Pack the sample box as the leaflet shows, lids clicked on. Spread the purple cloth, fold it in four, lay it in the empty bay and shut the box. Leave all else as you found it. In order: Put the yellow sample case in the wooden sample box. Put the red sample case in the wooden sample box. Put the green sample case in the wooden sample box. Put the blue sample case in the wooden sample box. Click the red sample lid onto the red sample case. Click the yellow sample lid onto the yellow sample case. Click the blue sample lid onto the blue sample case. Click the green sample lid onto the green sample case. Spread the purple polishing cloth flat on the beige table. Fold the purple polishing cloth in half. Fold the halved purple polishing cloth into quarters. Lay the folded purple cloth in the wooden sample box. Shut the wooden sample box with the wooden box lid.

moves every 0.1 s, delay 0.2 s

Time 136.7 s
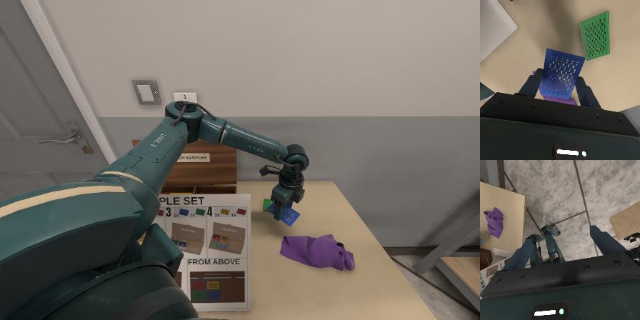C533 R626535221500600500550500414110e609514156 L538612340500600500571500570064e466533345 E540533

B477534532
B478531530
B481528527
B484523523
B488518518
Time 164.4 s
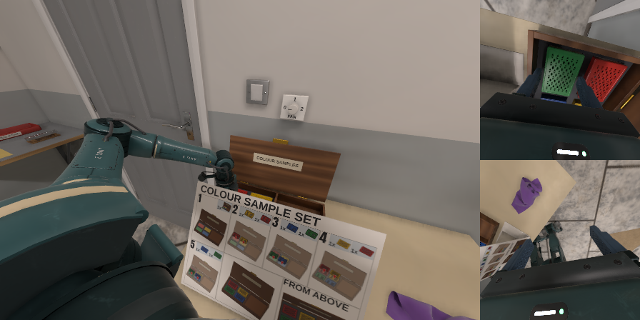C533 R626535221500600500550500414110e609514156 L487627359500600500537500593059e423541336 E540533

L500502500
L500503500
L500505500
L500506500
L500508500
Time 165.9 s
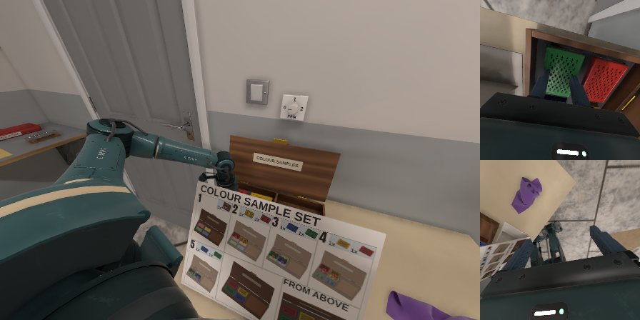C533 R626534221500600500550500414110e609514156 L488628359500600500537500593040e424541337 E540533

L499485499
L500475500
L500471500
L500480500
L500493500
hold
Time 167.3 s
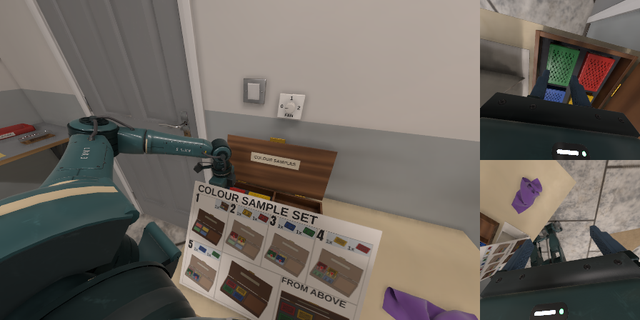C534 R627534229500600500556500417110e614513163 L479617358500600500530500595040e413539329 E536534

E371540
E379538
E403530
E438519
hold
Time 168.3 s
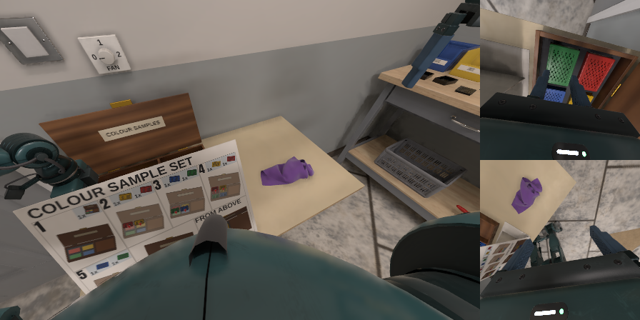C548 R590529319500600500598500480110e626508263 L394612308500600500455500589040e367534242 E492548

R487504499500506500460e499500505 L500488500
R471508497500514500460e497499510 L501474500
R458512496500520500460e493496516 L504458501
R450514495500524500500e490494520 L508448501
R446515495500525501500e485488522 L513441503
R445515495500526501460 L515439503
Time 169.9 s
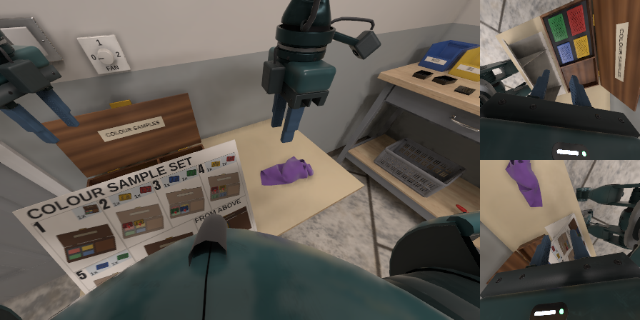C548 R516550312501600500514500401038e585480289 L416547313500600500521500598040e375512254 E492548

R454512497500522501500e452491505 L515488503500527500500
R464510498500517501500 L512490503500521500500
R480505499501510501500 L507494502500512500500
hold
hold
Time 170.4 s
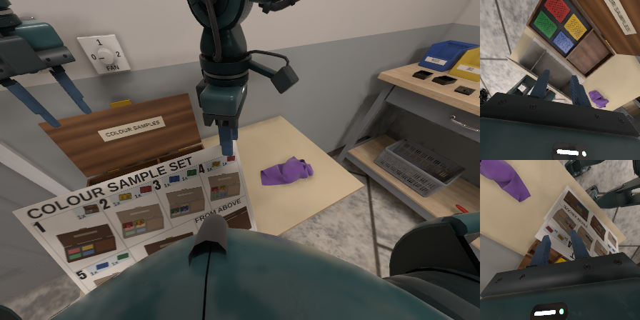C548 R495555311500600500480500402038e563476291 L423541315500600500560500580040e378509259 E492548

R500500501
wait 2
L499500500
hold
L499501500
hold
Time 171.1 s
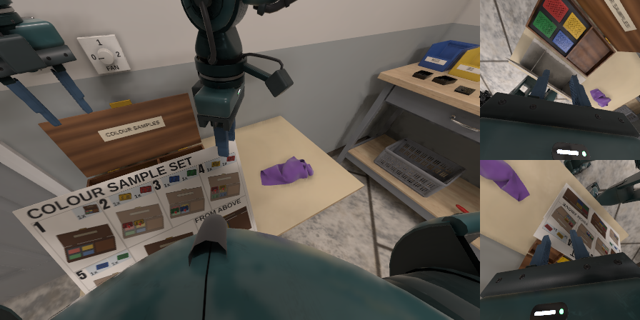C548 R495555311500600500479500402038e563476291 L423541315500600500560500580040e378509259 E492548

hold
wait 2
B501497502
B502493504
B503489505
L501499500 B504487506
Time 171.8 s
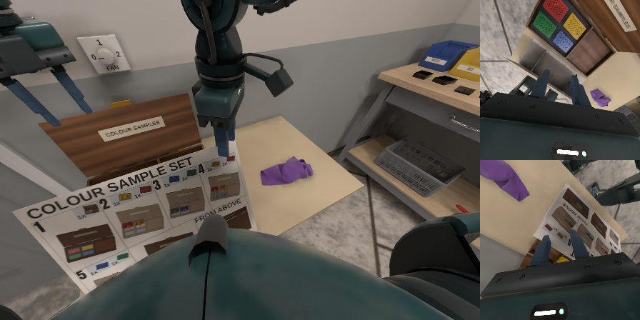C548 R495555311500600500479500402038e563476292 L423542315500600500560500580040e379509259 E492548

B505484508
B506480510
R500500500 B507477512
L501500500 B508474513
B509472514
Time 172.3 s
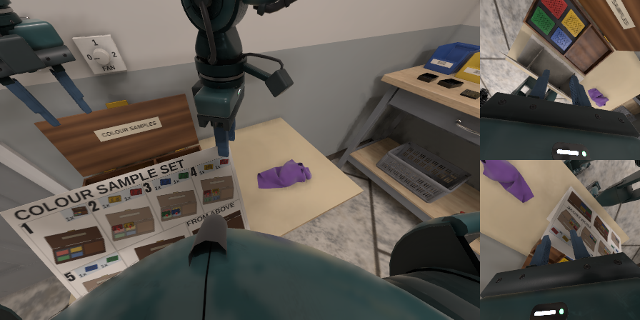C548 R495555311500600500479500402038e564476292 L423541315500600500560500580040e379509259 E492548

B510470515
B510468516
B511465517
B511464518
B512463519
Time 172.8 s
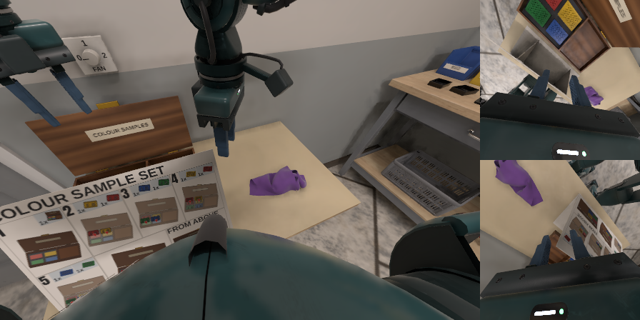C548 R495555311500600500479500402038e564476292 L423541314500600500560500580040e380509259 E492548

B512462520
B513460520
B513460520
B513460520
B512461520
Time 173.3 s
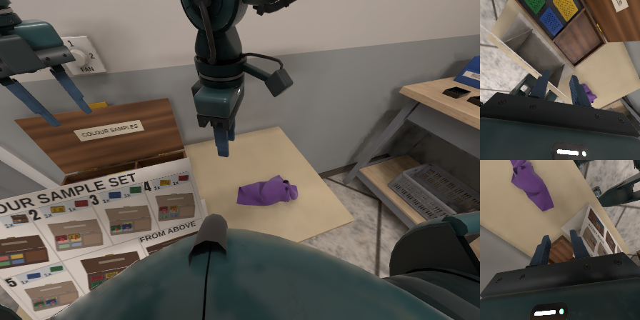C548 R495555311500600500479500402038e564476293 L423541314500600500560500580040e380509259 E492548

B512461520
B512462519
B512463519
B512464518
B511466517
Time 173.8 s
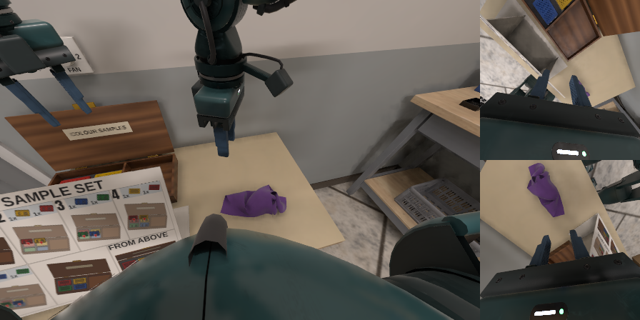C548 R495555311500600500479500402038e564476292 L423541314500600500560500580040e379509259 E492548

B510468516
B509470515
B509472514
B508475513
B507478511
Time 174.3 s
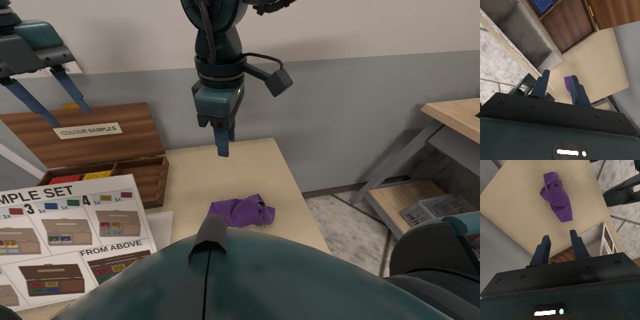C548 R495555311500600500479500402038e564476292 L423541314500600500560500580040e379509259 E492548

B506481509
B505484508
B504487507
B502490505
B501494503
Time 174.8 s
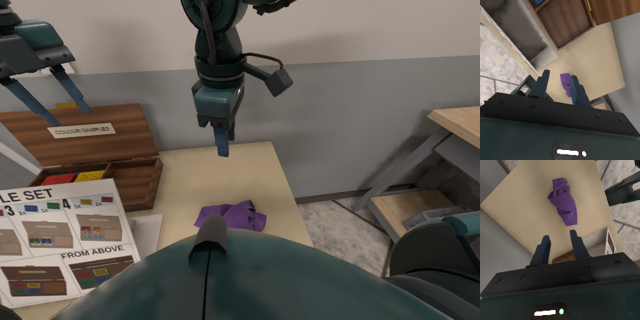C548 R495555311500600500479500402038e563476291 L423541314500600500560500580040e378509259 E492548

hold
hold
hold
hold
hold
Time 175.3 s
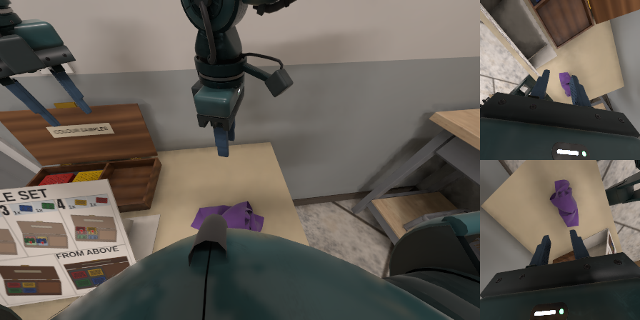C548 R495555311500600500479500402038e563476291 L423541314500600500560500580040e378509259 E492548

R493513497500507500500
R486528494500514500500
R480542492500521500500
R476550490500525500500
R474554489499527500500e447509501
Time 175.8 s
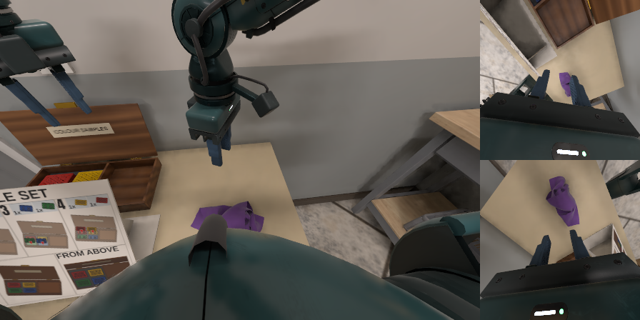C548 R489566309500600500462500408038e554476292 L423541314500600500560500580040e378509259 E492548

R473554489499527500500e446514500
R474553490500526500500e455524509
R475552490500524500500e465534518
R478550490500521500500e471539520
R480547491500518500500e475539517
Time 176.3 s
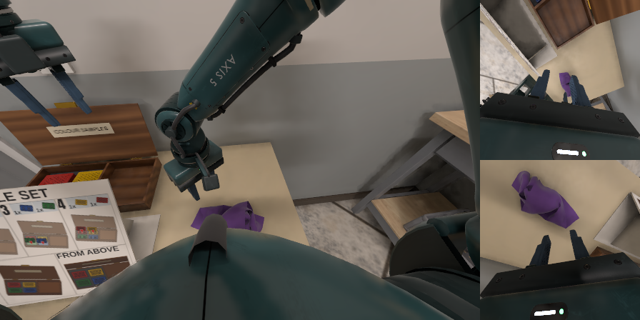C548 R476594303501600500424500435038e529488297 L423541314500600500560500580040e378509259 E492548

R483539493501514501500e481535514
R487530495501511501500e488530512
R493517497e497519509
R498506499e501511506
R500501500500500500500e503505504
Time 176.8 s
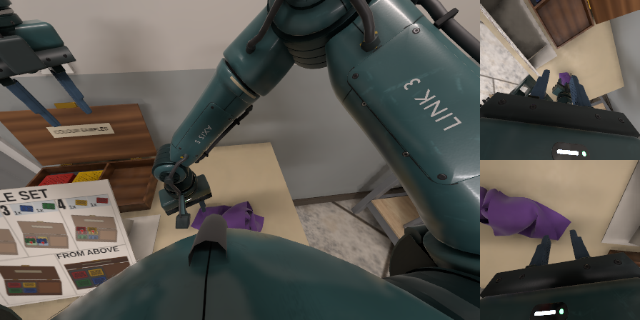C548 R468613300500600500411500455038e520505304 L423542314500600500560500580040e378509259 E492548

Re503504504
R500501500
hold
hold
hold
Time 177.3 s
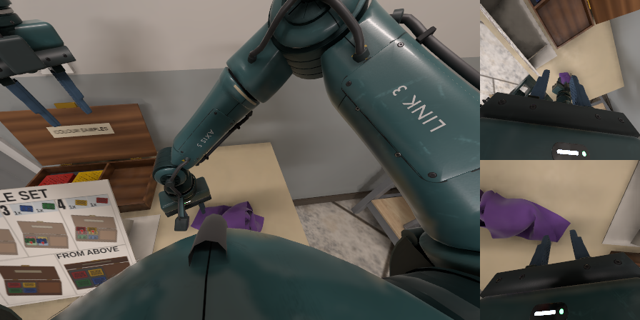C548 R468614300500600500411500455038e521507306 L423542314500600500560500580040e378509259 E492548

R498508499500500500494e500510504
R496518498e498521508
R494526497e497530510
R494529496e498534510
R496527496e500534509
R498521499e502527507
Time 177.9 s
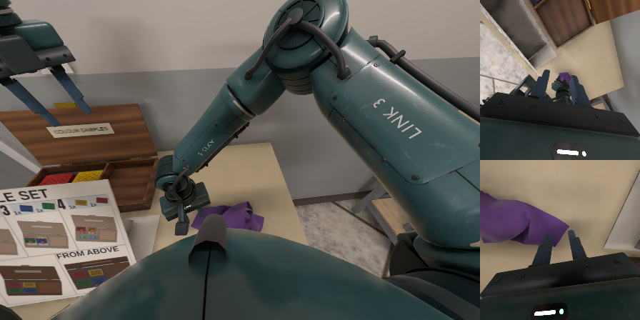C548 R466622299500600500411500455032e520519310 L423542314500600500560500580040e378510259 E492548

R499515500e503519505
R500511500e502513503
R500508500e503512503
R501508500500500500497e503512503
R501509500499500500509
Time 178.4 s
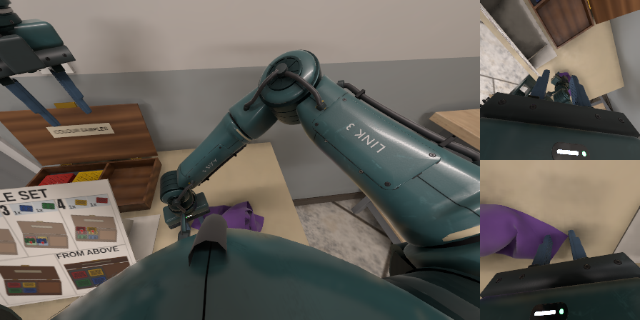C547 R465630299500600501411500455032e522528312 L423541315500600500560500580040e378509259 E492548

hold
hold
hold
R500509500499500501490
hold
hold
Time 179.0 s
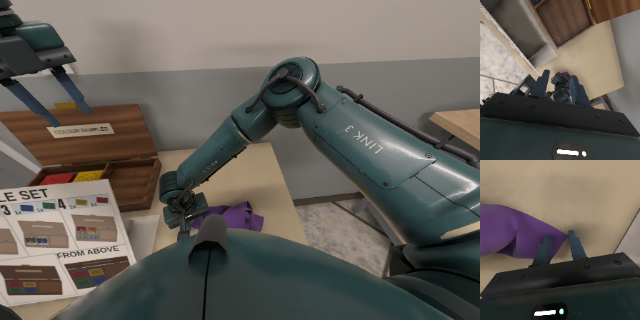C547 R465630299501600501411501455032e522529313 L423542315500600500560500580040e378510259 E492548

R500509499499499501509
hold
hold
R503509500
R503507500
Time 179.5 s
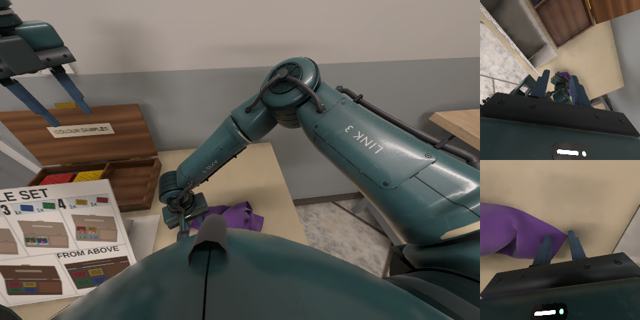C547 R464630299500600501411501455031e522529313 L423542315500600500560500580040e378510259 E492548

R503505500e505506503
R503504500e505506503
Re503506502
hold
hold
hold
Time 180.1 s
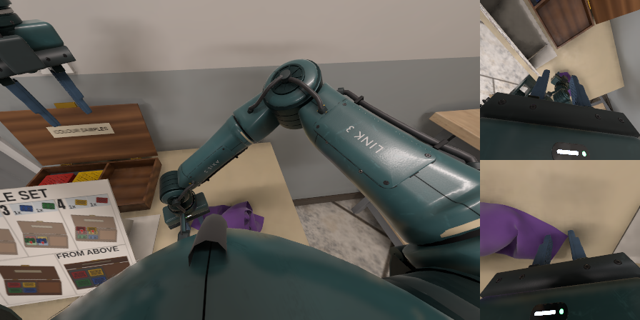C548 R465629299500600501411500455031e523530313 L423541315500600500560500580040e378509259 E492548

R501504500499500500490
R501503500499500500490e503506502
R501503500500500500490e503506502
R500503499500500501490
R500503499499500500490
R500503499499500500494
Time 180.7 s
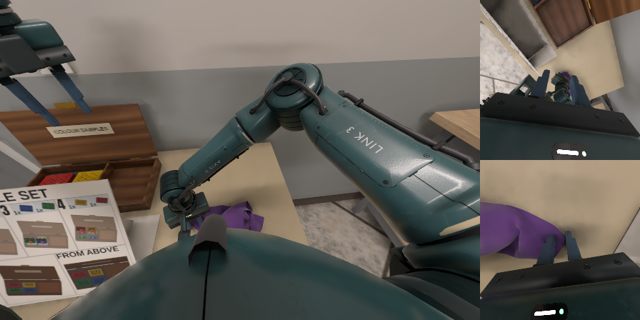C548 R465630299500600501411501455016e524532314 L423541314500600500560500580040e378509259 E492548

R500503499500500500495
hold
hold
hold
hold
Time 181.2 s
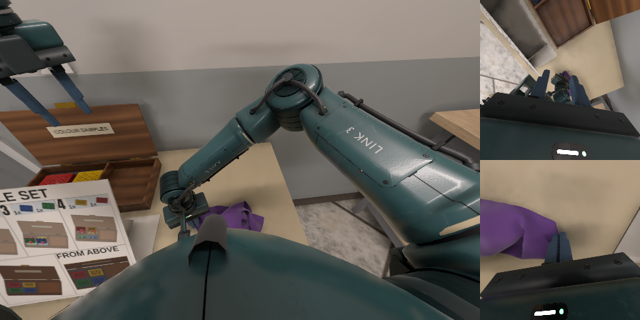C548 R465630299500600501411501455002e524532314 L423541314500600500560500580040e378509259 E492548

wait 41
R504493500e509500504 L500500500500500500497
R507482501e517497507 L500500500500500500497
R509470504499497501500
R511463507500493500500 L500500500
R512457515500488500500
R512454521500482500500
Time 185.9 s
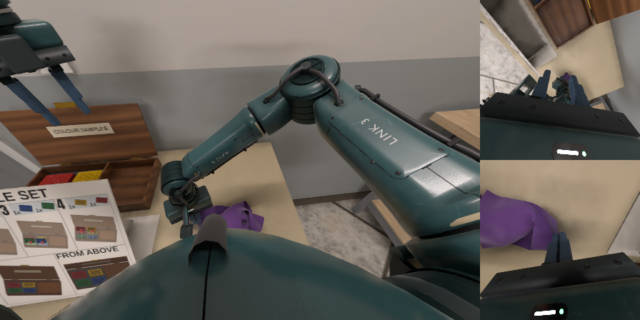C548 R469618300500600500413500451002e532526316 L423541314500600500560500580037e378509259 E492548

R512452526500476500500
R511453528500472500500
R511453530500470500500
R511454530500469500500
R510455530502469500500
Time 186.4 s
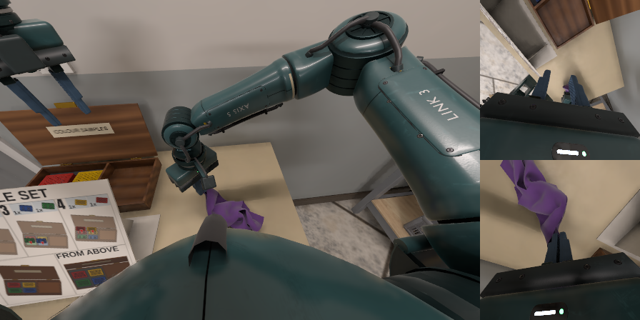C548 R475593314500600500442500418002e547516318 L423541314500600500560500580037e378509259 E492548

R509456530504470500500
R507458531506470500500
R505459533507470500500
R503462533509471500500
R502464534511471501500
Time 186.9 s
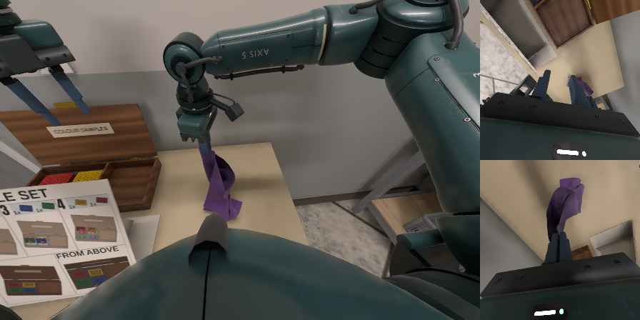C548 R479570330498600507494507400002e555509316 L423541314500600500560500580037e378509259 E492548

R502465534512472501500
R502465534512472501500
R502465534511472501500
R504470531509473501500e509494497
R511496515505477499500
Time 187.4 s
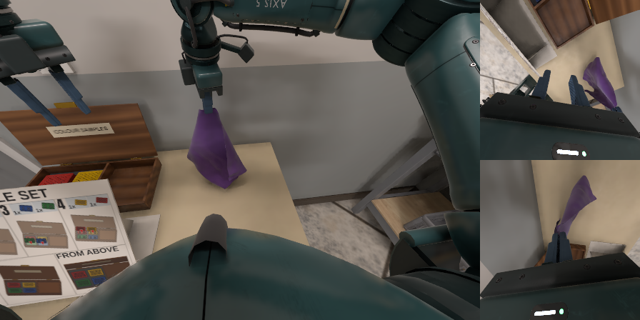C548 R481550348489597523543526414002e559505314 L423541314500600500560500580037e378509259 E492548

R518525497501481497500
R522544484496489495500
R523548478492497494500
R522550475490500494500
R522550475490500494500
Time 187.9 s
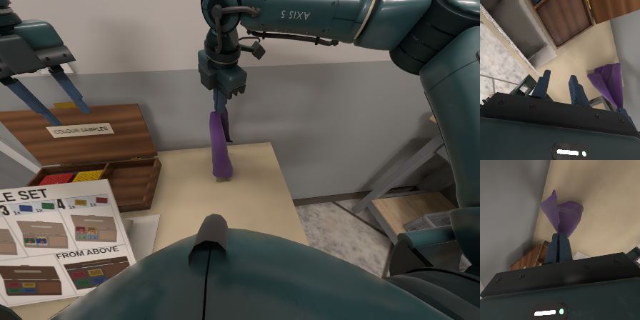C548 R490562346488598518567522429002e568511316 L423541314500600500560500580037e378509259 E492548

R523550475491500494500
R522549475492500494500 L502501501
R523547475493500495500e512517501 L514504504
R523544474495500497500 L529508508
R524541474497500498500 L545511513
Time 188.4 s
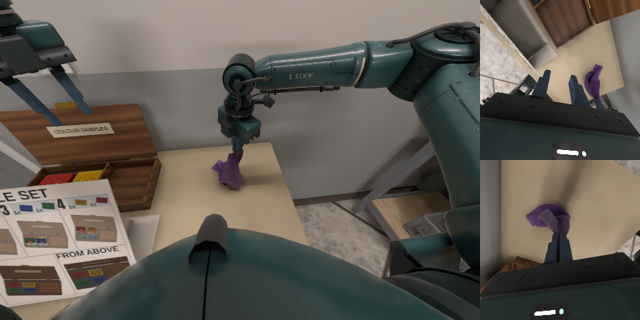C548 R502588333498600503568503427002e576522317 L425542315500600500560500580037e379509260 E492548

R524540474 L554514516
R524539474 L558517517e532491536
R524538474499500500500 L556520516e535493535
R524536474 L549530514e531501531
R523534475 L540542512e524510527
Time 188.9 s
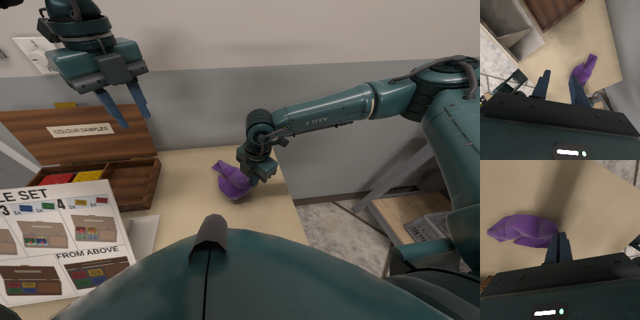C548 R514610320500600500568500427002e585531315 L452550323499600500560500580037e393505278 E492548

R522529475 L528552509500499499500e517518523
R522524476 L520558507e512522519
R521520476 L517561506
R521517478 L517559505
R518513481 L514550504
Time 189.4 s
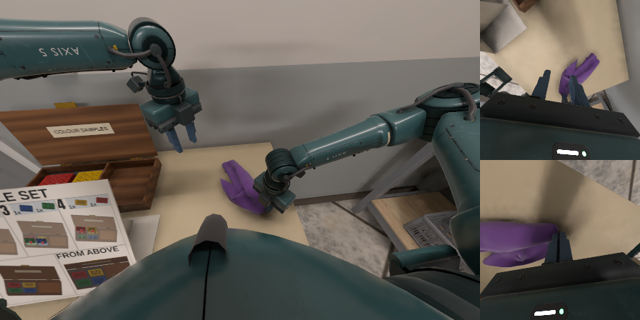C548 R526625307500600500568500427002e595539311 L468577328500600499559500580037e403514290 E492548

R513510485 L511538503
R507506492 L506521502
hold
hold
hold
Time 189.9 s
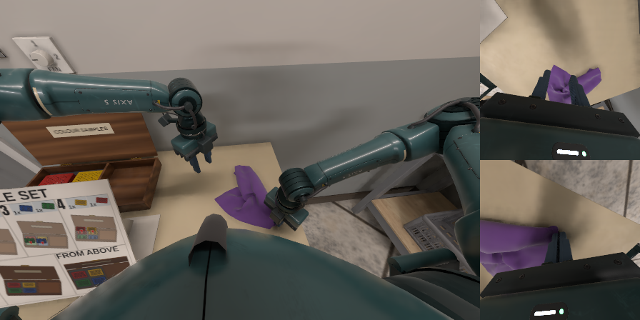C548 R532629300500600500568500427002e599542308 L473594329500600500559500580037e408522295 E492548

hold
R500500500
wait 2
Le504491500
Le508479499
Le511473498
L500499500e513472497
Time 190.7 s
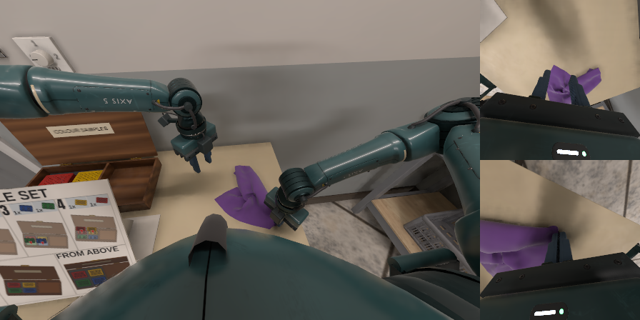C548 R532629300500600500568500427002e599542308 L473594329500600500560500580037e409518294 E492548

Le515473497
Le515475496
hold
hold
hold
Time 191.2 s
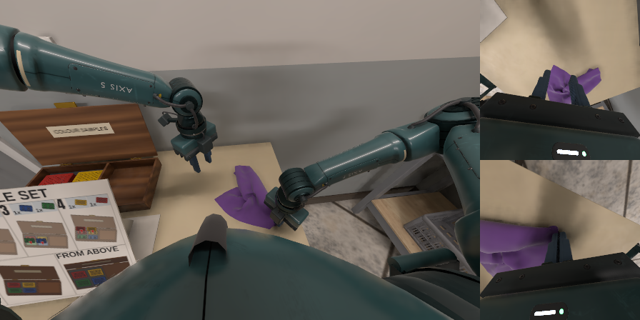C548 R532629300500600500568500427002e599542308 L473594329500600500559500580037e415505293 E492548

L503505498500509500500e503501502
L507510495500518500500
L510515492500526500500
L512518491500532500500
L513519490500535501500
